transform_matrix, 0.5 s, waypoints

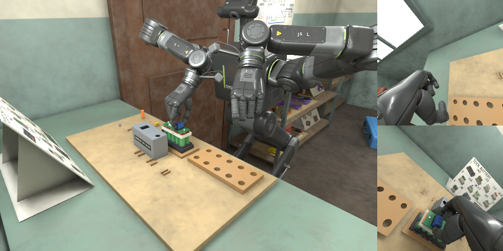R 473 38 119, 3 -5 -100, 100 2 3, 17, tips 15 24 124, 15 70 125, 7 43 68, -10 41 59, -22 41 54. L 483 285 210, 0 0 -100, -86 -50 0, 21, tips 16 -22 106, 17 -72 107, 6 -44 74, -10 -40 66, -21 -39 60. Base. Camera 952 608 468, -61 -67 -43, -74 68 -1
right matrix: -0.017 0.999 0.029 0.473 0.999 0.019 -0.047 0.038 -0.048 0.028 -0.998 0.119; gripper: 0.017; thumb: 0.015 0.024 0.124; index: 0.015 0.070 0.125; middle: 0.007 0.043 0.068; ring: -0.010 0.041 0.059; little: -0.022 0.041 0.054
left matrix: 0.504 -0.864 -0.004 0.483 -0.864 -0.504 -0.004 0.285 0.001 0.005 -1.000 0.210; gripper: 0.021; thumb: 0.016 -0.022 0.106; index: 0.017 -0.072 0.107; middle: 0.006 -0.044 0.074; ring: -0.010 -0.040 0.066; little: -0.021 -0.039 0.060
base: 0.000 0.000 0.000

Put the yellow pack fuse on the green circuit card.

right matrix: 0.009 1.000 0.019 0.462 0.999 -0.008 -0.040 -0.009 -0.040 0.019 -0.999 0.141; gripper: 0.014; thumb: 0.015 0.025 0.125; index: 0.015 0.068 0.126; middle: 0.007 0.044 0.074; ring: -0.010 0.040 0.066; little: -0.021 0.039 0.060
left matrix: 0.504 -0.864 -0.003 0.483 -0.864 -0.504 -0.004 0.285 0.001 0.005 -1.000 0.210; index: 0.016 -0.072 0.107; little: -0.021 -0.039 0.059
